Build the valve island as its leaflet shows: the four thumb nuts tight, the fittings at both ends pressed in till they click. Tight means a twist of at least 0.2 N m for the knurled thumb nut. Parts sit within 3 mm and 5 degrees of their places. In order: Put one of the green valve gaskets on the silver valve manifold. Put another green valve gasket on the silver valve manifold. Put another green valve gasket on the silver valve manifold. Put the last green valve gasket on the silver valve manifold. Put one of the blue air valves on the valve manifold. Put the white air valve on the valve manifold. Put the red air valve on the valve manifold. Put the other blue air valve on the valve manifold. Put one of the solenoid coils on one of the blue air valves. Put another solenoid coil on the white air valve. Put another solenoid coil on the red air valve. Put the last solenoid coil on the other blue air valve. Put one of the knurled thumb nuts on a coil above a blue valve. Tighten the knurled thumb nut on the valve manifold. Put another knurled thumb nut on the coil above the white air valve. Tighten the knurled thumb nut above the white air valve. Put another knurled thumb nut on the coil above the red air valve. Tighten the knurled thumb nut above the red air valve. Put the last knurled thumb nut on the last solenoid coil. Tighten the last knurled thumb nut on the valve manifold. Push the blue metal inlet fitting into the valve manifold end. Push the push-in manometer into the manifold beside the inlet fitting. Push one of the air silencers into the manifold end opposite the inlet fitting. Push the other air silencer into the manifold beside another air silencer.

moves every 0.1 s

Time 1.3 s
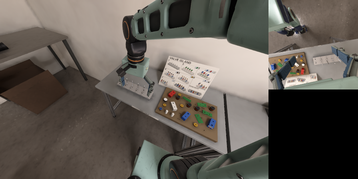C550 R501593329500600499410500543138e538500253 E525550

hold
B501502500
B505508500
B510515500
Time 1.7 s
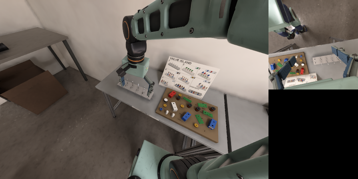C550 R501593329500600500409500543138e538500252 E525550

B515522500
B518528500
B520531499
B521533499
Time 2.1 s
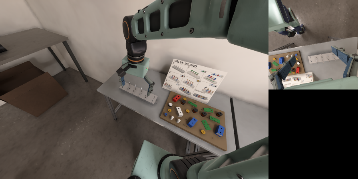C550 R501593329500600499410500543138e539500251 E525550

B521532500
B520530500
B517525500
B513520500
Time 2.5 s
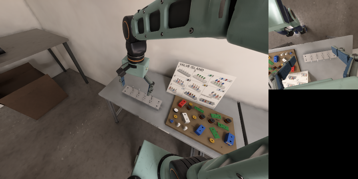C550 R501593329500600499410500543138e539500252 E525550

B508513500
hold
hold
hold
